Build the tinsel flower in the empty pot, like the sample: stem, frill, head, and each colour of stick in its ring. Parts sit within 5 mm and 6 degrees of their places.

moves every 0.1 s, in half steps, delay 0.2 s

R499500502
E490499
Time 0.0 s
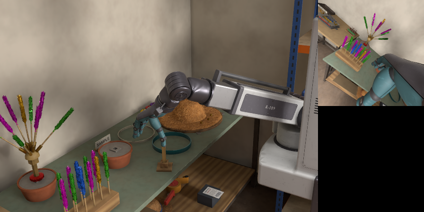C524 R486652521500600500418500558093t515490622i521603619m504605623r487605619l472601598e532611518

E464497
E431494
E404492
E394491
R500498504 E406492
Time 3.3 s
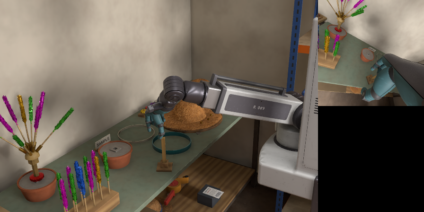C524 R490667562500600499451501587031t515514622i515583623m506536587r491532579l482532571e531623545

R509538609503532500500t500505500i500496500
R511536610501532499500t500506500i500496500
R509534609500532500500t500498499i500492499m500500499r500500499
R509534609501534501500t501510497i502480497m500499497r500499496l501500498
R511536607503536500500t500497500i500499500m500500499r500500499l501500500
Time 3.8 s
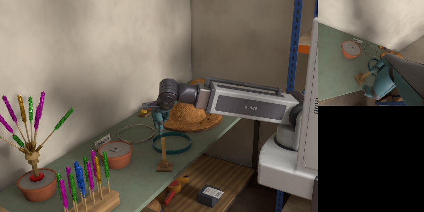C524 R493676590500600499477501597019t515520622i515573623m506536587r491532579l482532571e528631564

R509538600501536499500t500499501m500500501l500500501
R508540590500534500500t499499501
R504538565500526500500i499504500
R502534538501518499500
R500522517
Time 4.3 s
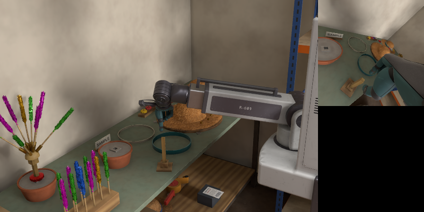C524 R496686613499600499507501600017t515522622i515571623m506536587r491532578l481532570e522639581

hold
hold
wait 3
R499500504
hold
hold
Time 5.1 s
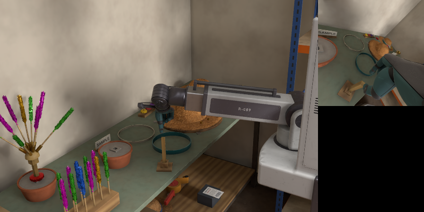C524 R496689615500600500510500599016t515523622i515572623m506536587r491532578l481532571e521642583

hold
R504520498500502500500
R508542494
R508554494
R503554497t500502500i500498500
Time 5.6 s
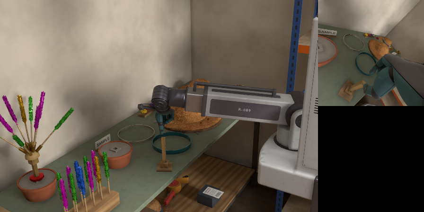C524 R497695614500600500511500599016t515523622i515572623m506536587r491532578l481532571e522645582

R500550500t500505500i500495500
R500542503i500494499
R500524503t500504500i500494499
R500508503t500504500
Ri500501500
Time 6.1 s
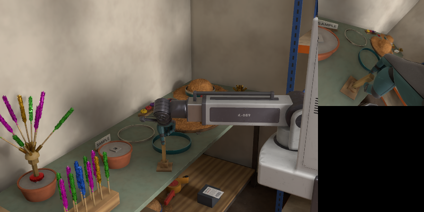C524 R497705614500600500511500599009t515527622i515565622m506536587r491532578l481532571e522654581

R500500503t500504500
Rt500504500
Rt500504500
Rt500504500
Rt500504500i500506501
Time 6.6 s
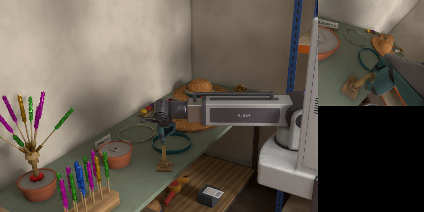C524 R497705614500600500511500599003t515533622i515566622m506536587r491532578l481532571e522654581

Rt500504500
Rt500503500
Rt500503500
Rt500503500
Rt500503500
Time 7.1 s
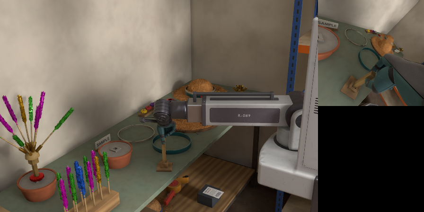C524 R497705614500600500511500599001t515538622i515572623m506536587r491532578l481532571e522654581

Rt500503500
Rt500504500
hold
Ri500497500
Rt500505498i500490499m500499498r500499499l501500499
Rt500509496i501485498m501498496r500499496l501500497
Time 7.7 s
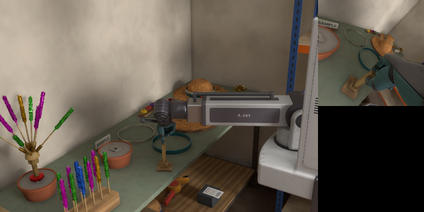C524 R497705614500600500511500599000t516540623i515571623m506537588r491532578l481532571e522654581

Rt501513494i502485498l502499496
Rt501515493i501489498m500498496r500499496l502499496
R500498503t501514494i501491498m500498496r500499496l502500496
R500484503t501512496i501493499m500498496r500499496l502500496
R500464503t501511496m500498496r500499496l501499496
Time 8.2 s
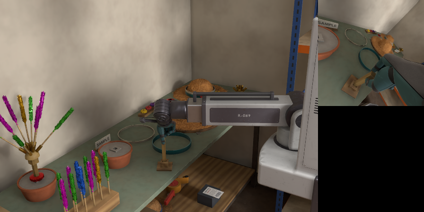C524 R497705614500600500511500599000t515539622i515565623m506535584r492530574l483531565e522654581

R500450503t501510496i501494499m500498496r500499496l501499496
R499448501m500498496r500499496
R493462496500494500500i500495499m501499496r500499496
R488480489497488500500t500509497m501499496r500500496l500501499
R480490481496480499500m500499496l500501500
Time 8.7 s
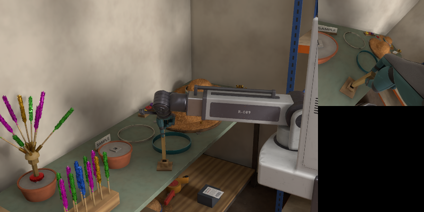C524 R497694613500600500510500600000t516538622i515565623m506534581r492529569l484530560e522645581

R473492474496474499500i501495499m500499496l500501501
R473494474497476500500m500499496
R480496481497484500500l501500502
R487498490497490500500t501508497m500500498r500500499
hold
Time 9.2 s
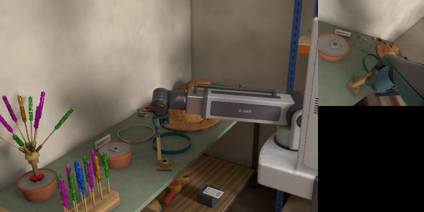C524 R491692607501600498491502600000t515539622i515566623m507533576r492529567l483531559e521643578

hold
hold
hold
B504497500
B512490500
B523481500
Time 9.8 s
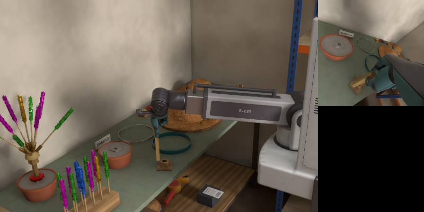C524 R490692606501600497489503599000t515540622i516567623m507533575r492529567l483531559e521643578

B533473500
B541467501
B546462501
B549460500
B550459500
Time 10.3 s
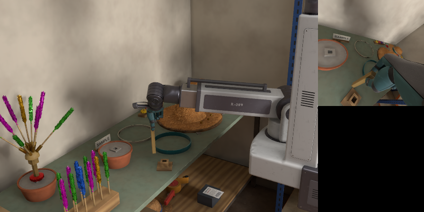C524 R483692632501600497489503599000t515540622i516567623m507533575r492529567l483531559e514643600

B548461500
B544464501
B538469501
B530476500
B520484500
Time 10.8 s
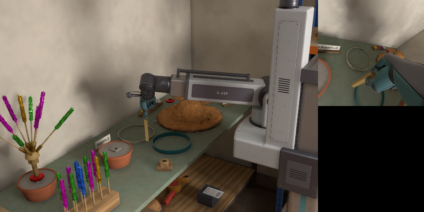C524 R475692658501600497489503599000t515540622i516567623m507533575r492529567l483531559e506643629

B509492500
hold
hold
hold
hold
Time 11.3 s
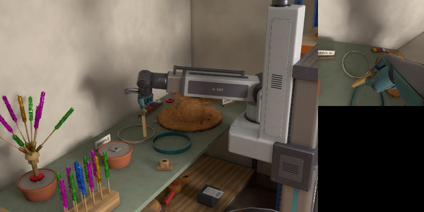C524 R473692664501600497489503599000t515540622i516567623m507533575r492529567l483531559e504643636

R488494489500490500500
R475486474500480500500
R465480461501470501500
R461478460501464501500
R460476456501462501500
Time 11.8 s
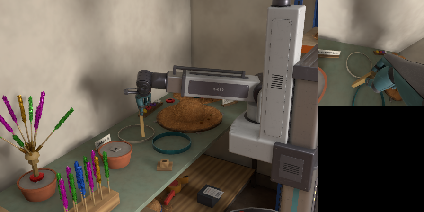C524 R469689659501600498477503597000t515540622i516567623m507533575r492529567l483531559e503641632

R458476457499460501500
R455478454499460501500
R454480453500460503500
R457482453500460503500
R458484454500460503500
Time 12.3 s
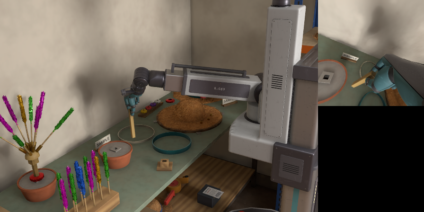C524 R458684647501600499444502583000t515540622i516567623m507533575r492529567l483531559e500637626

R461488457500462503500
R462494461499464501500
R465500470499472501500
R469504481499482501500
R481504490500492500500
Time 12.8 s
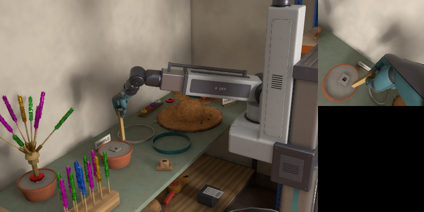C524 R447681635501600500421501561000t515540622i516567623m507533575r492529567l483531559e496635622

R493502499
R500502503499500501500
hold
R500500503
R497500500
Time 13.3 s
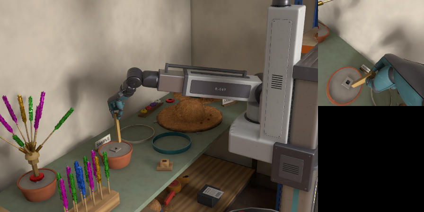C524 R445682634500600500418500558000t515540622i516567623m507533575r492529567l483531559e494635621

R489510492500498500500
R480520481501496501500
R480522481
R484520488501498501500
R493520496
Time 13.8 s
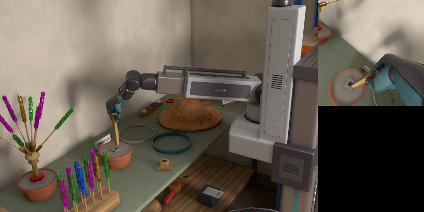C524 R442685631500600501417499556000t515540622i516567623m507533575r492529567l483531559e492638619

R497520500
R500520503
R500524503
R500534503
R499542501
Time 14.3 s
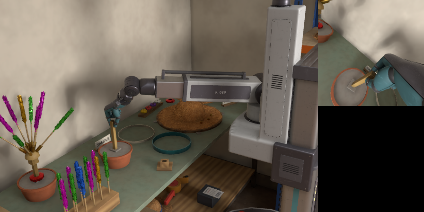C524 R441691630499600501417499556000t516540622i516567623m507533575r492529567l483531559e491643618

R500540503
R500534503
R500520503
hold
hold
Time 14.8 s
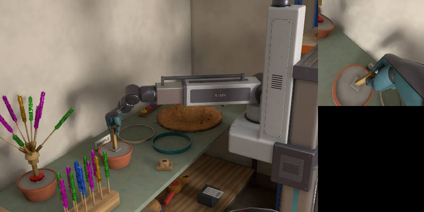C524 R441700630499600501417499556000t516540622i515567623m507533575r492529567l483531559e491650618

hold
Rt501503499i500497500r499500500l500500501
Rt500499500i500499500r500500499l500500499
Ri500501500r501500500l501500500
Rt500499500r501500500l501500500
Ri500501500
Rt500499500i500501500r499500500
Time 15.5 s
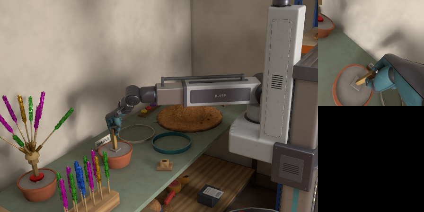C524 R441700630499600501417499556000t516538622i515568623m507533575r493529568l484531559e491651618

Rt500497500i500503500
hold
Rt500496500m500501503r500500503l500500502
Rt500493500m500500506r500500505l499501505
Rt500493500m500501506l499500505
Ri500499500m500501503r499502506l499501508
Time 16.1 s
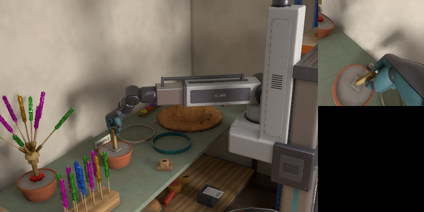C524 R441700630499600501417499556003t516534622i515571623m507534577r492529569l483531560e491651618

Ri500498500m500501503r499502505l500501506
Ri500497500m500501503r499502504l500501505
R500488503t500497500i500501500m500502505
R500464503t500493500i500505500l500501502
R500450503t500490500i500509500
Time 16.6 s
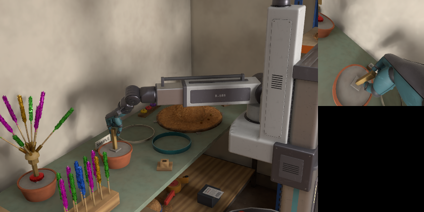C524 R441700630499600501417499556009t515528622i515569623m507535583r491531577l482532569e491650618

R501446504t500489500i500511500
R507458521t500489500i500511500
R517472549500502500500t500489500i500511499
R527488579500504500500t500489500i500510499
R533500598500504500500i500506499
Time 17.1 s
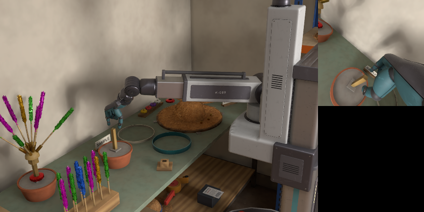C524 R442688634499600501417499556033t515512622i515584623m507536586r491531578l482532570e493641621

R536508607500504500500
R537514608500506500500
R537516608
R537518608500504500500
R537520608500506500500
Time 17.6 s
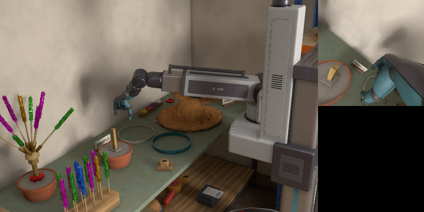C524 R452690660499600500420499559043t515505622i515590622m507536586r491531578l482532570e501642642

R536522607500506500500
R536522607501504499500
R537522608501504499500
R537522608500506500500
R536522607
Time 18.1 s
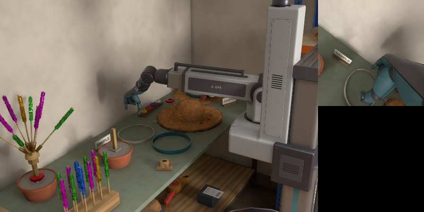C524 R461695685499600500422500562043t515505622i515590622m507536586r491531578l482532570e509647664

R536520607501504499500
R536520607501504499500
R537520608500506500500
R537520608
R536518607503504500500
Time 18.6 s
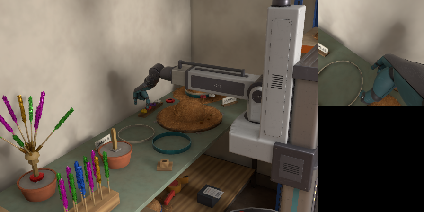C524 R471701713500600500424500565043t515505622i515590622m507536586r491531578l482532570e516651686

R537518605503504500500
R537518605501506499500
R537518608
R536516607500504500500
R536516607500504500500
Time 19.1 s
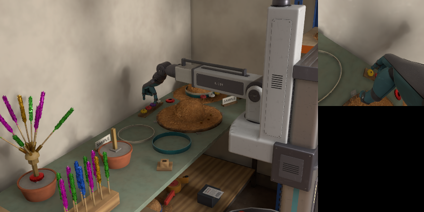C524 R481705740500600500427500568043t515505622i515590622m507536586r491531578l482532570e522655709

R537516605500506500500
R539516607
R537516605503504500500
R536518607503504500500
R536518607501506499500
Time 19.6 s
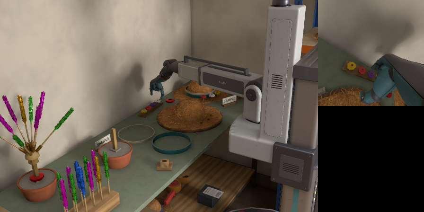C524 R491710768499600499429500571043t515505622i515590622m507536586r491531578l482532570e528659734

R536518607500506500500
R536520604500506500500
R536524604
R536526601501504499500
R533528596501506499500
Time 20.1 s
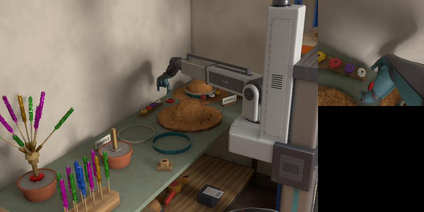C524 R500715796500600499432501574043t515505622i515590622m507536586r491531578l482532570e534663759

R525528574
R517528549501504501500
R508522524
R503512508
hold
